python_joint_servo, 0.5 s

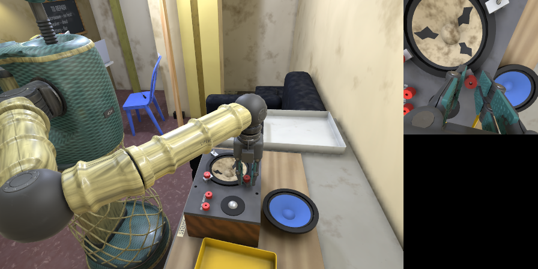R joints 93 39 88 96 -88 -90 -40, 791 -139 1036, 0 -1 -100, 99 12 0, 27. Torso joints 703. Base. Camera 854 -664 1551, -30 78 -56, 95 31 -8
arm.servo_j([1.618, 0.677, 1.538, 1.669, -1.537, -1.569, -0.696])
arm.gripper.move(0.027)
torso.move(0.703)
base.move(0.000, 0.000, 0.000)

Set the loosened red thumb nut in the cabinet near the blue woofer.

arm.servo_j([1.631, 0.678, 1.519, 1.668, -1.522, -1.554, 0.306])
